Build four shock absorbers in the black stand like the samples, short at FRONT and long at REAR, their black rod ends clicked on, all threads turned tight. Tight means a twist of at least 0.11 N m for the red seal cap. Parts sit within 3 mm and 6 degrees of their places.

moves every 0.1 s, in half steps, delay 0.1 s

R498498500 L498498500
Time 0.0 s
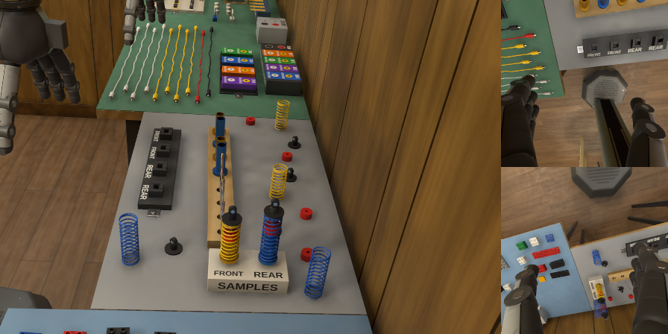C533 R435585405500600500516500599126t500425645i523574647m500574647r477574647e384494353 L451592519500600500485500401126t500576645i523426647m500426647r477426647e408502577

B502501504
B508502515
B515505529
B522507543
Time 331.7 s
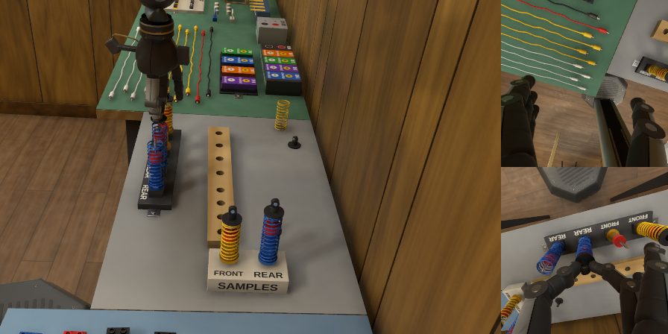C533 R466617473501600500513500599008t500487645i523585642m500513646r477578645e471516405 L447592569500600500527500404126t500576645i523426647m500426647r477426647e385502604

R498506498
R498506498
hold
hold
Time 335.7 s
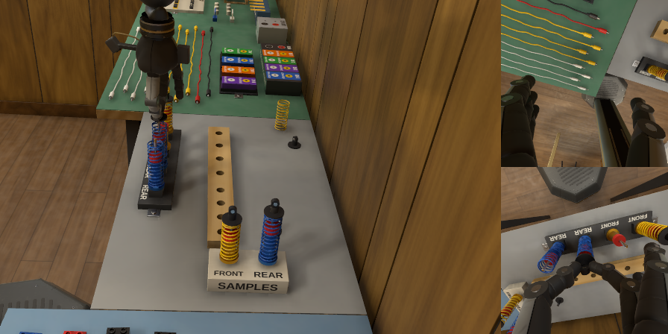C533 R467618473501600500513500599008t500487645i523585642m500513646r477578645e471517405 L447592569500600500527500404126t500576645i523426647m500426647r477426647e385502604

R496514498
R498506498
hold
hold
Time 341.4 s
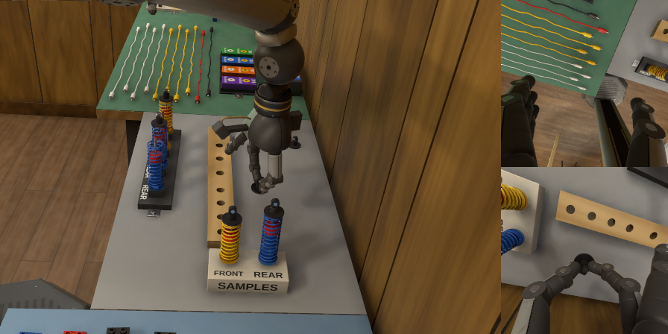C533 R513627439497600505446494584009t500485645i523592638m500512646r477592637e467525385 L447592568500600500527500404126t500576645i523426647m500426647r477426647e384502604

R439458523500422502500i500495503r500493504e490462502
R437464523500422502500r500493504e492466508
R435468523500422500500e492468508
R433472523500422500500i500497502r500494503
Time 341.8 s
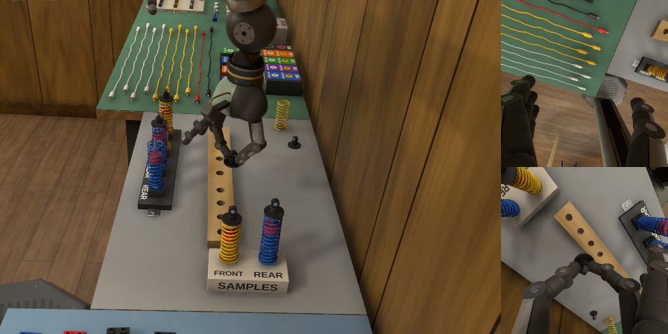C533 R500619444495600503409494540009t500485645i523586641m500512646r477584642e464517385 L447592568500600500527500404126t500576645i523426647m500426647r477426647e385502604

R431474525500424500500i500496502r500495503
R425478527500422502500
R423480528500424502500e497474520
R419484528500428500500e497472524
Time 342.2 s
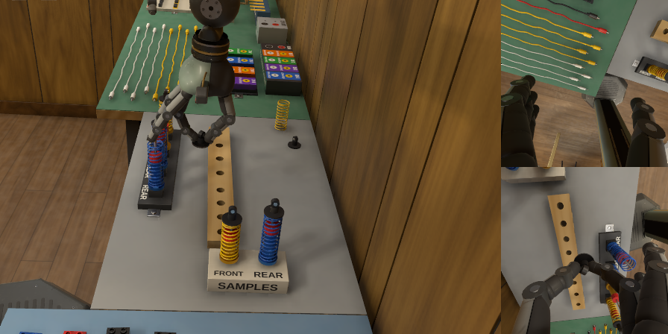C533 R484614450494600499402494483009t500485645i523582643m500512646r477579645e463511388 L447592568500600500527500404126t500576645i523426647m500426647r477426647e385502604

R419490528500434500500i500498501r500499500e499476526
R431498525500450502500e503486526
R445504519500464502500e507496522
R464508512502478502500e507500516
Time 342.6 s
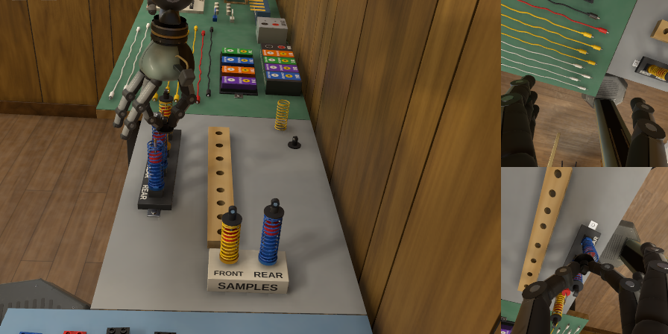C533 R470612455495600496417494445009t500485645i523581644m500512646r477577645e463508392 L446592569500600500527500404126t500576645i523426647m500426647r477426647e385502604

R480510505502486500500
R490508500
R494504500
R496500500500500502500
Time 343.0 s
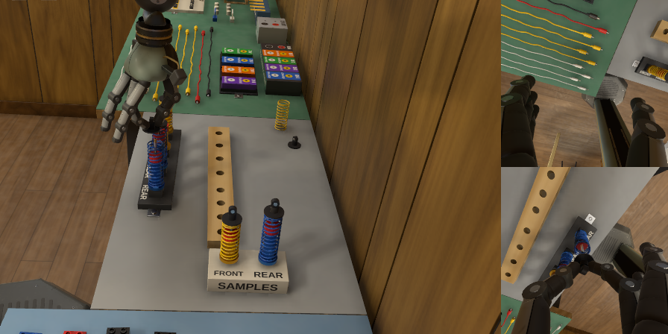C533 R465614457496600496424494435009t500485645i523581644m500512646r477578645e464508394 L447592569500600500527500404126t500576645i523426647m500426647r477426647e385502604

hold
hold
hold
R502502494500504496500
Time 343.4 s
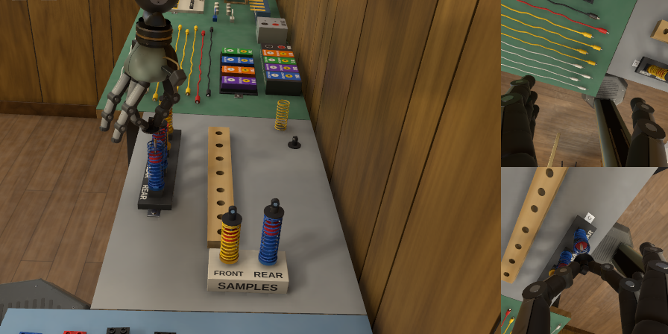C533 R465614457495600496424494435009t500485645i523581644m500512646r477578645e464508394 L447592569500600500527500404126t500576645i523426647m500426647r477426647e385502604

R504504490502506494500
R506506490502508494500
R506506490502508494500
R504506492502506494500
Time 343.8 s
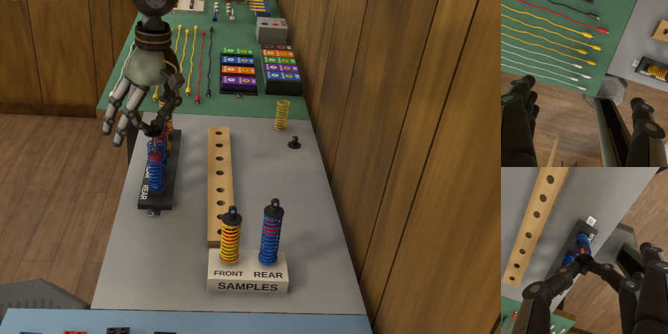C533 R466616456498600497421497438009t500485645i523580644m500512646r477578645e464509393 L447592569500600500527500404126t500576645i523426647m500426647r477426647e385502604

R502506494
R500506496
R500506498
R498506500
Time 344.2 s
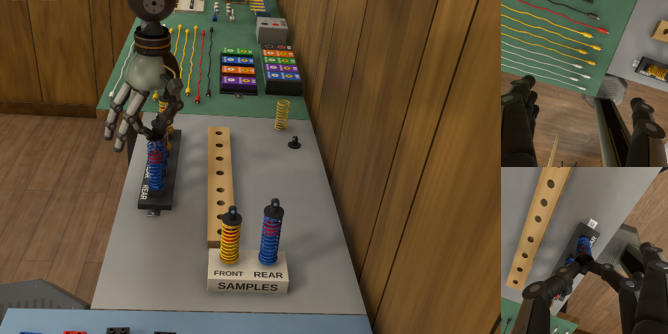C533 R467617455500600498420499440009t500485645i523580644m500512646r477578645e464510392 L447592569500600500527500404126t500576645i523426647m500426647r477426647e385502604

R498506500
R498506498
R498504498
hold
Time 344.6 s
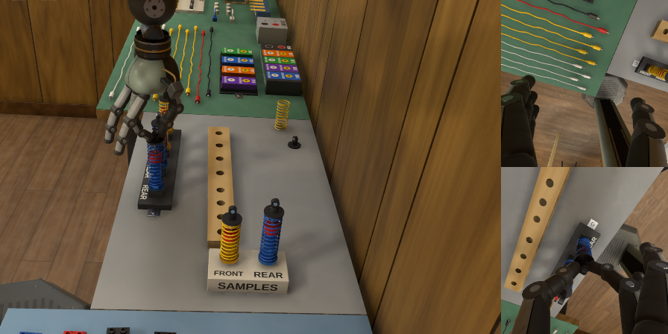C533 R467619455500600498420499440009t500485645i523580644m500512646r477578645e465511392 L447592569500600500527500404126t500576645i523426647m500426647r477426647e385502604

hold
R498502498
R498506498
R498510498
R498512498
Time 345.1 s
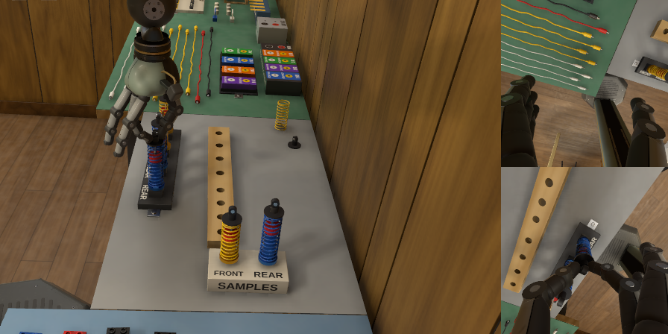C533 R467620455500600498420499440009t500485645i523580644m500512646r477578645e465511392 L447592569500600500527500404126t500576645i523426647m500426647r477426647e385502604

R496518496
R496522494t500507497i500499500m500494498
R496524494t500506498m500492498
R496528492
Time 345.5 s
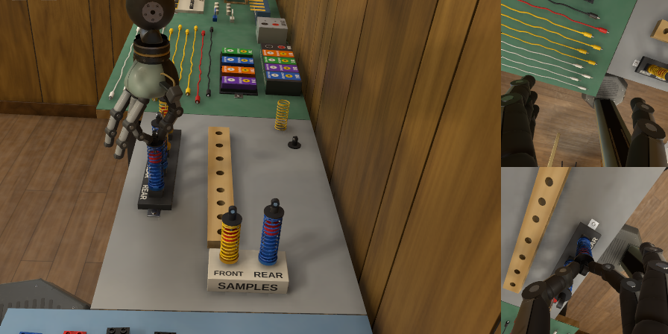C533 R467620455501600498420500440009t500485644i523580645m500512644r477578645e465512392 L446592569500600500527500404126t500576645i523426647m500426647r477426647e385502604

R496528492i500498501
R496530492
hold
R496528492
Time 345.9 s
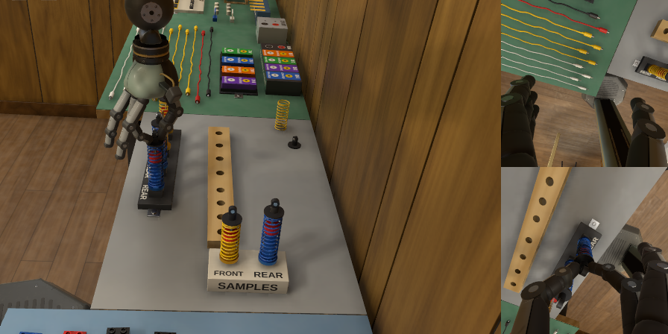C533 R467621455502600498420501440009t500485644i523578645m500512644r477578645e465512392 L446592569500600500527500404126t500576645i523426647m500426647r477426647e385502604

R496520492
R498512494
R498500496
R498488498
R498474498e490480500
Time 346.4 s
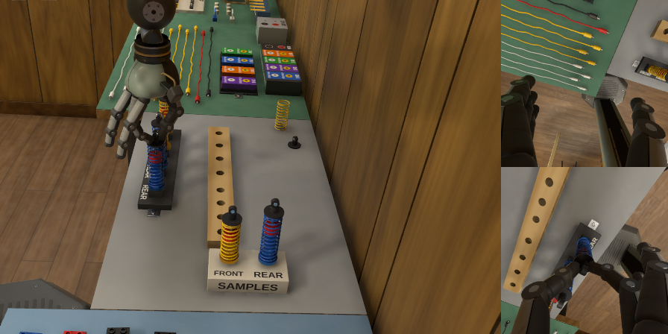C533 R467620455501600498420499440009t500485644i523577645m500512646r477578645e465512392 L447592569500600500527500404126t500576645i523426647m500426647r477426647e385502604

R496462500
R496456500
R496456500m500491496
R498464500
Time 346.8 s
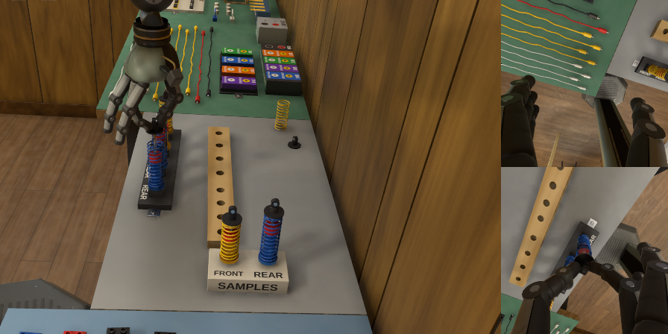C533 R467611455501600498420499440009t500485645i523577645m500512646r477578645e462506390 L446592569500600500527500404126t500576645i523426647m500426647r477426647e384502604

R498476500
R498488498
R498494498
hold
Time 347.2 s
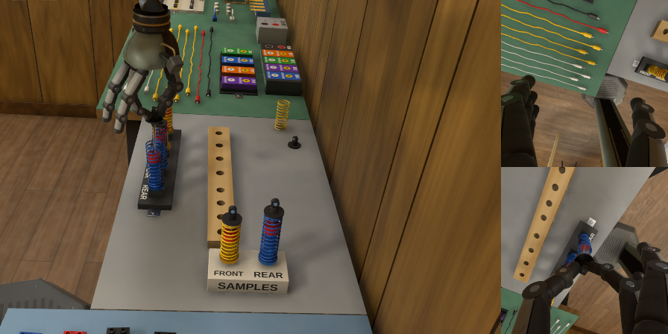C533 R467608455500600498420499440008t500485645i523577645m500511646r477578645e460505390 L447592569500600500527500404126t500576645i523426647m500426647r477426647e385502604

R498498500
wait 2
R498510498
R498524498
R500534498
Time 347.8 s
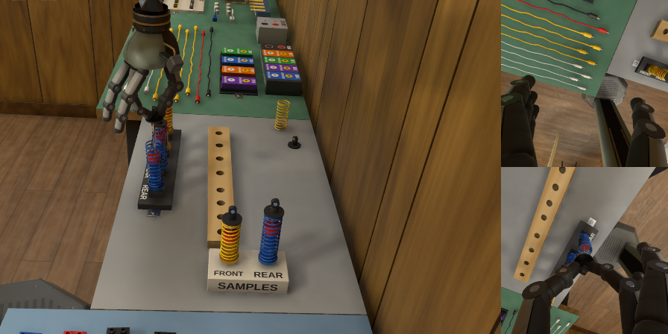C533 R467608455500600498420499440008t500485645i523577645m500511646r477578645e461505390 L447592569500600500527500404126t500576645i523426647m500426647r477426647e385502604

R500540496
R498536496
R498530498e511514512
R498522498
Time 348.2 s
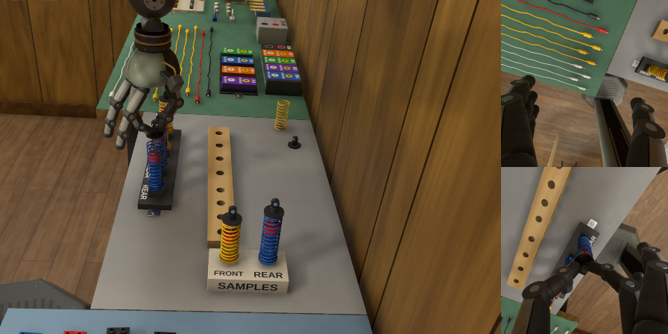C533 R467616455500600498420499440009t500485645i523577645m500511646r477578645e464510391 L447592569500600500527500404126t500576645i523426647m500426647r477426647e385502604

R498514498
R498506498
hold
hold
